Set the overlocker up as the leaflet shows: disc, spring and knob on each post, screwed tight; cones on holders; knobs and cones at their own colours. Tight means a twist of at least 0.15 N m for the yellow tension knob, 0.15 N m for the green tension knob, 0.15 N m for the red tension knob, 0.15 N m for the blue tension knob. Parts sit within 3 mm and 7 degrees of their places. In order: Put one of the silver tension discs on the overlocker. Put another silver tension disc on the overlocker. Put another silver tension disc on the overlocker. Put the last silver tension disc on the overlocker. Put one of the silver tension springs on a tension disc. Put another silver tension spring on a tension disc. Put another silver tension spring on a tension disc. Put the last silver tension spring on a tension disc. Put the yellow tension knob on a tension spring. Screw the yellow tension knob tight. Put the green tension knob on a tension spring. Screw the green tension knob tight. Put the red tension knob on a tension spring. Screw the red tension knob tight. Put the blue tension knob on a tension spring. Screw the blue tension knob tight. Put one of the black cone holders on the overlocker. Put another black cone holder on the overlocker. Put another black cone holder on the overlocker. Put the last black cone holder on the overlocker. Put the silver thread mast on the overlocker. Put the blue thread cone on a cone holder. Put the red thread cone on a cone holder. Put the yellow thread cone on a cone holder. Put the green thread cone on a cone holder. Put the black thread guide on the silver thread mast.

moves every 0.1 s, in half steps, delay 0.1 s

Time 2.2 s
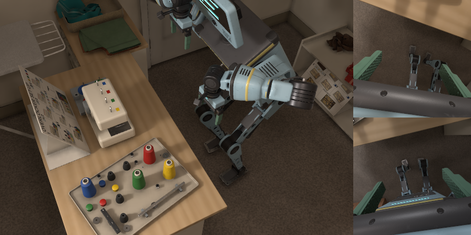C552 R503760556501600500452501588110e475742620 L533798486500600500446500584110e606737460

L498502494 B537527551
B542531560
B545535567
B548538571
B550539574
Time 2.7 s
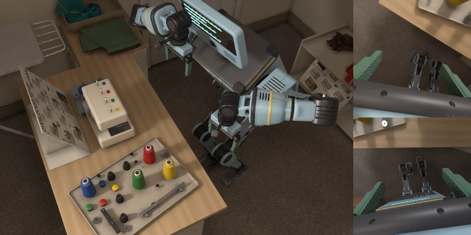C552 R501761513501600500435500576110e462742574 L546798451500600500430500571110e621737443

B550539574
B549539573
B547537569
B543533563
B538529556
